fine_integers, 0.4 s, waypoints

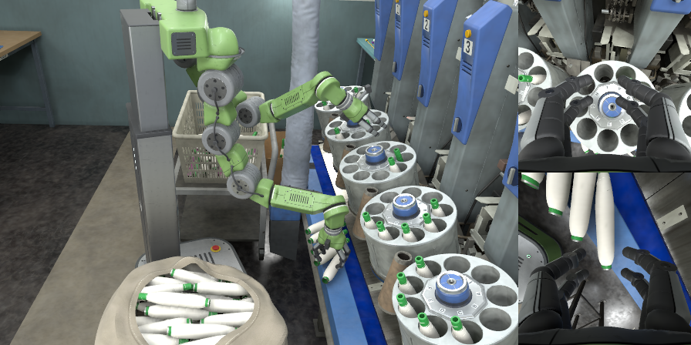R 427 -392 547, 14 11 -98, 62 -79 0, 52, tips 18 -34 146, 18 34 147, -18 34 147, -18 -34 147. L 620 -263 985, 80 -15 -59, -19 -98 0, 36, tips 18 26 147, 18 -26 147, -18 -26 146, -18 26 146. Base. Camera -262 -1367 1566, 33 80 -50, 93 -36 3
42697,-39177,54660,-29032,-10064,-2604,5189,1842,-3404,14626,1842,3385,14686,-1842,3385,14686,-1842,-3387,14685,61951,-26343,98512,27143,-2573,13849,3567,1842,2601,14651,1842,-2566,14684,-1842,-2592,14649,-1842,2613,14639,0,0,0

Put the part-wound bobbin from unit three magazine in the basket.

42687,-39158,54681,-29052,-10077,-2593,5203,1842,-3387,14623,1842,3414,14690,-1842,3414,14690,-1842,-3416,14689,65412,-32458,97062,26658,-4414,13489,3547,1842,2595,14651,1842,-2535,14688,-1842,-2585,14654,-1842,2560,14635,-5,5,-1
